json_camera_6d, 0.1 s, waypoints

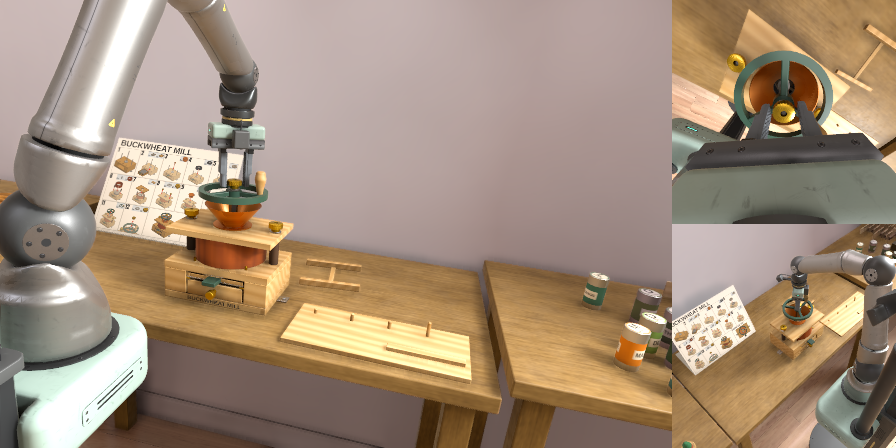R -219 -93 1032, -10 95 29, 90 -4 44, 38. Base. Camera 499, 10 -95 -30
{"arm": {"position": [-0.219, -0.093, 1.032], "rotation": [-0.428, -0.310, 0.849, 0.898, -0.038, 0.439], "gripper": 0.038}, "base": [0.000, 0.000, 0.000]}

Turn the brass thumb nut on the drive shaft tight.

{"arm": {"position": [-0.218, -0.109, 1.026], "rotation": [-0.431, -0.308, 0.848, 0.896, -0.038, 0.442], "gripper": 0.038}, "base": [0.000, 0.000, 0.000]}
